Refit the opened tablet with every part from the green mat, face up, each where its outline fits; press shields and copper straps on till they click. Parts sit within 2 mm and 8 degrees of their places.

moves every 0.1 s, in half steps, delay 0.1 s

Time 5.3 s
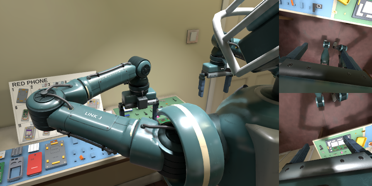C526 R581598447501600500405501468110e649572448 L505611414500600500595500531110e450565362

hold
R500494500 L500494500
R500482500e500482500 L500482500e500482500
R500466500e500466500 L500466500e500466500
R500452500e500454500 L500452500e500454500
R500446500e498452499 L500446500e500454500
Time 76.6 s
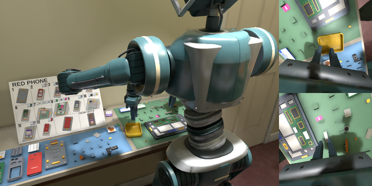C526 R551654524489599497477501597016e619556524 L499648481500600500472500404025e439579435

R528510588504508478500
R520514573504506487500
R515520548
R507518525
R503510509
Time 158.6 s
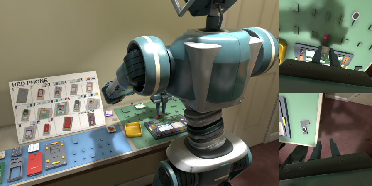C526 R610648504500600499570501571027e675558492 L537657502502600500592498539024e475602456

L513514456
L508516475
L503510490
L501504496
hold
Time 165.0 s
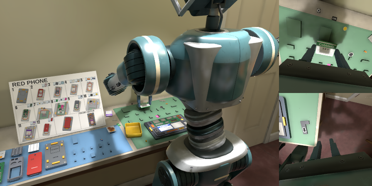C526 R610648504500600499570501571027e675558492 L518658526502600499592499539061e476595462

L573494426e495522482
L573496426e505524483
L573498426e511524485
L572500428500502500500e517524486
L573502426e520526489
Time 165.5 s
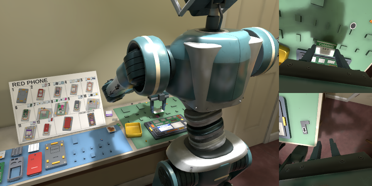C526 R610648504500600499570501571027e675558492 L536656507501600499592499539061e477601458

L572502428e526526489
L572506430e530526490
L563510436500500500500e530524490
L554512445
L536514463
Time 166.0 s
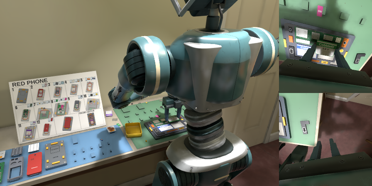C526 R610648504500600499570501571027e675558492 L553657489501600500592499539061e485608456

L521514479
L507508492
L503502497
hold
L500500500
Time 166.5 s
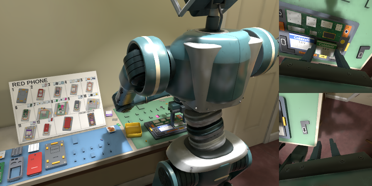C526 R610648504500600499570501571027e675558492 L557659485501600500592499539061e487609455

hold
L498504501
L498506501
L498508501
L500506500
hold
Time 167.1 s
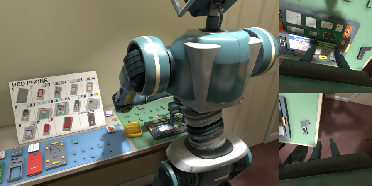C526 R610648504500600499570501571027e675558492 L557660486501600500592499539061e486610454

hold
L500500500
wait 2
L500500500500500500514
L500500500500500500503
R494496498500502500500 L500494500
R483490495500506500500 L498480499
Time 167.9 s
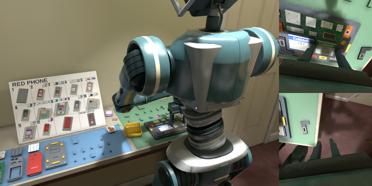C526 R610648504500600499570501571027e674558492 L557660485501600500592499539064e486610454

R465492491500510500500 L489468495500510500500
R449502489500514500500 L472466487500530500500
R440514486500518500500 L458472479500550500540
R434524484500520500500 L446478473498564501540
R438530483500516500500 L440482469498570501540e432462496
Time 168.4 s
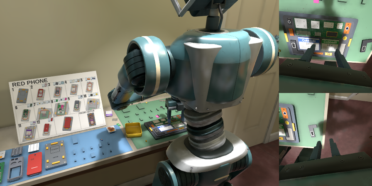C526 R598649501500600499578500562027e664562504 L551653482502600500599498515071e477605455

R446534486500510500500 L438486469499572502535e430460491
R459534490500506500500 L438488469500572500500e431460485
R475532492 L438490469498570499500e432462482
R489524497 L438490469498570501500
R496512499 L438490469499572502500
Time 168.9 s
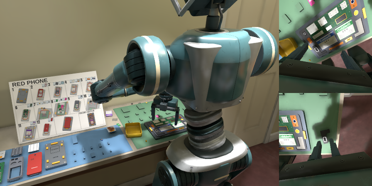C526 R587657499501600499582500557027e652568511 L534650475501600500588499452110e459595451

L442490470500572500500
L448492472500570500500
L457494476500560500500
L463496483498544499500
L474498488498526499500
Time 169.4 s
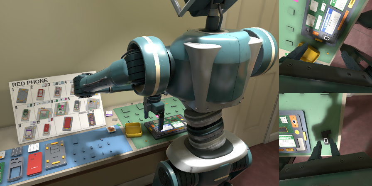C526 R587658498501600499582500557027e652568511 L520648468501600501545501411110e447586444

hold
hold
hold
R500516500e493502504
R500530500500498500500
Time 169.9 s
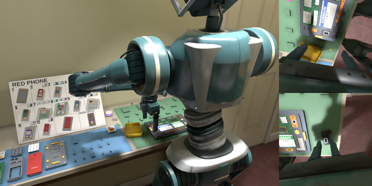C526 R587658499500600499582500557027e652568512 L518648467501600500538500407110e446585443

R500532500
R500522500 L500500500
R500512500
hold
R500502500
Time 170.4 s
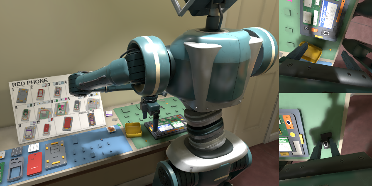C526 R587664499501600499582500558027e650571512 L518648467501600500538500407110e446585443

R500500500500500500473
hold
R500500500
hold
hold
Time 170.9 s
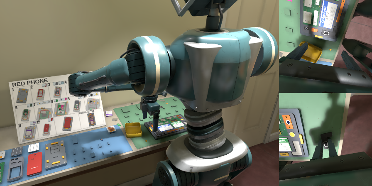C526 R587664499501600499582500558017e650571512 L518648467501600500538500407110e446584443

hold
R500496500
R500490500500496500500
R500484500500480500500
R498482499500460500500
R495482496500442500500e491480510
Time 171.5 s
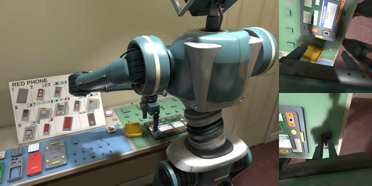C526 R587661499500600499573500569017e650569512 L518648467501600500538500407110e446584443

R490484493500432500500e479480514
R484486491500428500500e476480518
R483488488500428500500e482494511
R483490488500428500500e486504506
R483492488502428501500e481500509
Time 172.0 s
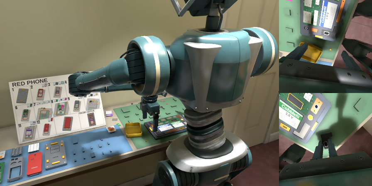C526 R583658496500600499518500598017e646566515 L518648467501600500538500407110e446584443

R481494488502426501500
R481494488500426500500e474498511
R481494488500428500500e479502508
R481496488500428500500e474502509
R479496487500428500500e467494513
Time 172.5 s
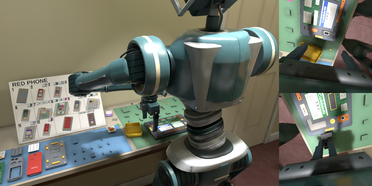C526 R578656493500600500453500588017e639565518 L518648467501600500538500407110e446585443

R481498488500428500500
R481498488500428500500e477502508
R481500488500426500500e473504506
R481502488500428500500
R481502488500428500500e464498508
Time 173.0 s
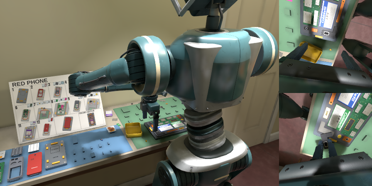C526 R573656490499600500409500541017e631565521 L518648467501600500538500407110e446584443

R481504488501428498500e471508506
R481506488500426500500
R485508489500426500500
R490510493500430500500e483508501
R493510496500448500500e494514498
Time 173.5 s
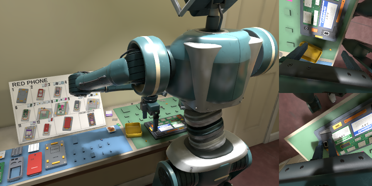C526 R569658487500600499403500477017e624565523 L518648467501600500538500407110e446585443

R497510497500466500500
hold
R500502500500494500500
hold
hold
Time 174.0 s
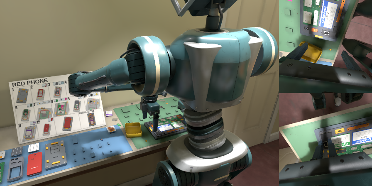C526 R568659487500600499408500462017e623566522 L518648467501600500538500407110e446584443

R501504498
R501506498
R501508498
R500506500
R500504500
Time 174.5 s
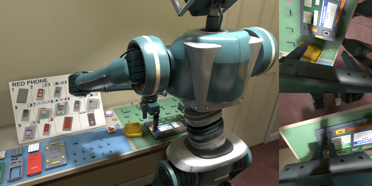C526 R569661487500600499408500462017e623567522 L518648467501600500538500407110e446584443

R500502500
R500502500
hold
hold
R500500500502500499515
R500500500502500499503
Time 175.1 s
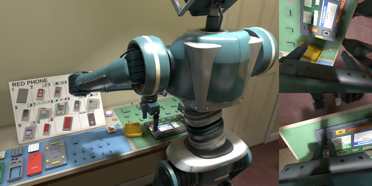C526 R569661487500600500408500462017e622568522 L518648467501600500538500407110e446584443

R500498500500500500500
R499486502
R497472510
R487470536500504500500
R476476564500510500527
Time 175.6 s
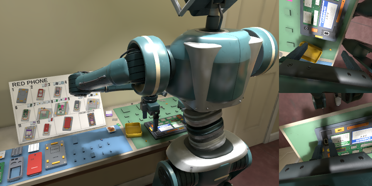C526 R568657490500600500407500463020e623564523 L518648467501600500538500407110e446584443

R467484588500516500500
R463488600500520500500
R462492603500520500500
R462494603500520500500
R462496603500522500500
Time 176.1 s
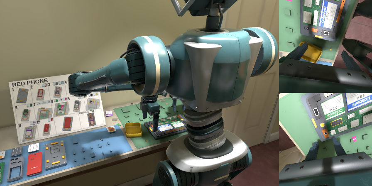C526 R559654515501600500402500478047e622560523 L518648467501600500538500407110e446584443

R462498603500522500500e470498503
R462500603500522500500
R462502603502522501500
R463504602502522501500
R463508602502520501500
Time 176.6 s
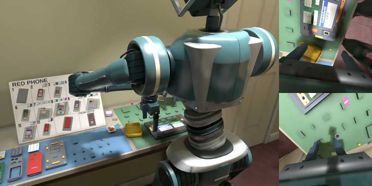C526 R549654542501600499400501499047e612563524 L518648467501600500538500407110e446585443

R468512591500516500500
R472516577500510500500
R481518555
R488518532
R496512513
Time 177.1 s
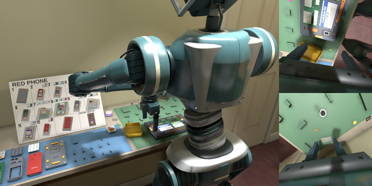C526 R543658559501600499400501507047e598571521 L518648467501600500538500407110e446585443

hold
hold
hold
R501516502
R501530502
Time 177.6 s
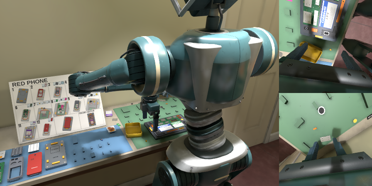C526 R543660560501600500400501506047e597572521 L518648467501600500538500407110e446585443

R500532500
R500522500
R500514500
R500506500
hold
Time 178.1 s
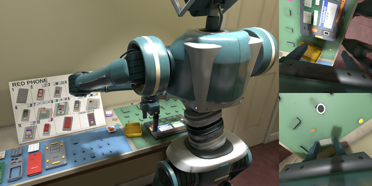C526 R543665560501600499400501506047e595575519 L518648467501600500538500407110e446585443

R500500500500502500460
R500500500500502500460
R500500500500500500460
R500500500500500500462
hold
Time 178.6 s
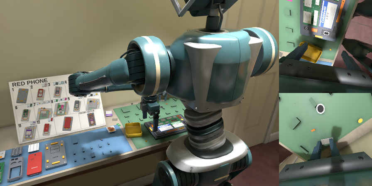C526 R543665560501600499400501507017e595575519 L518648467501600500538500407110e446585443

hold
hold
hold
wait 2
R500496500
R498492499500500500540
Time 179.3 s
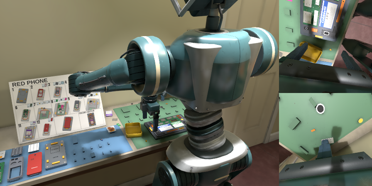C526 R543665560501600499400501507000e595575520 L518648467501600500538500407110e446585443

R494490498500500500540
R489492497500502500540
R490496497500502500540
R496498499
hold
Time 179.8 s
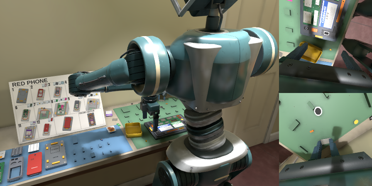C526 R541663560501600499400501508033e594574520 L518648467501600500538500407110e446585443

hold
hold
hold
R500508500
R500516500
R500514500
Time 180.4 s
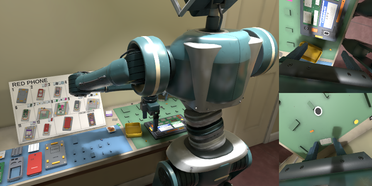C526 R541664560501600499400501508046e594575519 L518648467501600500538500407110e446585443

hold
hold
R500502500500500500460
R500502500500500500460
R500500500500500500460
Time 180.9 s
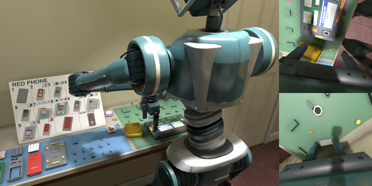C526 R541666560501600499400501508038e593576519 L518648467501600500538500407110e446585443

hold
R500500500
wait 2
R501488498
R500474492
R505470470500496500500
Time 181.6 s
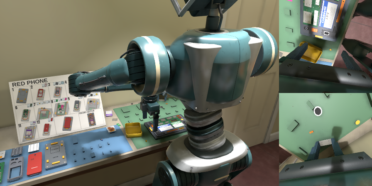C526 R541663559501600500400501508037e595574520 L518648467501600500538500407110e446585443

R511476443500490500500
R515482423500484500500
R516486413498480499500e545464511
R515488408498478499500
R515490408498478499500
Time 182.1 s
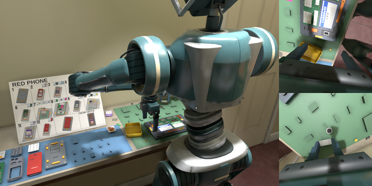C526 R544658540501600500400501494037e607565523 L518648467501600500538500407110e446584442

R515494410498478499500
R517496409498478499500
R517496409498478499500
R515498408500478500500
R515502410500478500500
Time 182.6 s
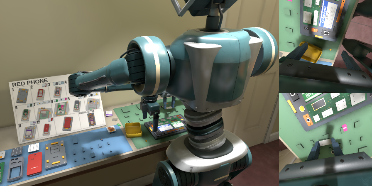C526 R548657516500600500403500474037e612562524 L518648467501600500538500407110e446585442

R515504410498478499500
R515508417498482499500
R513510429498488499500e486510498
R509512450e486510498
R504514472e488508498
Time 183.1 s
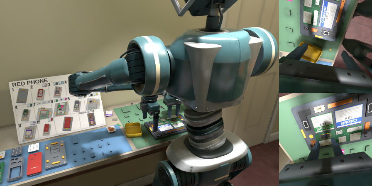C526 R552658497501600499408500461037e609564524 L518648467501600500538500407110e446584443

R502510486e496508499
Re498502499
hold
hold
R499504502
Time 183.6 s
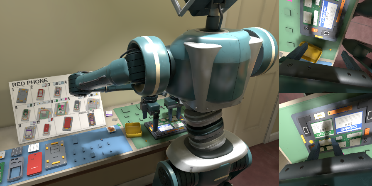C526 R552660495501600499408500461037e609565524 L518648467501600500538500407110e446585443

R500508500
R502510501
R502508501
R500506500
hold
